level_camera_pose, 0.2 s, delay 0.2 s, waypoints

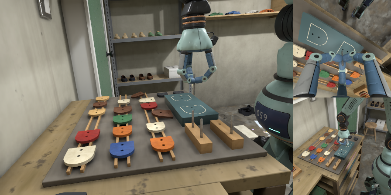R 129 121 533, 0 100 -1, 12 -1 -99, 0, tips 0 -7 131, 7 4 132, -7 4 131. Base. Camera 229, -2 28 96, 100 7 0
R532530383500600499512499401000t500500500i500500500m500500500 B500500500

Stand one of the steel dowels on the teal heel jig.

R528532401500600500512500401000t500510492i486492487m514492487 B500499500
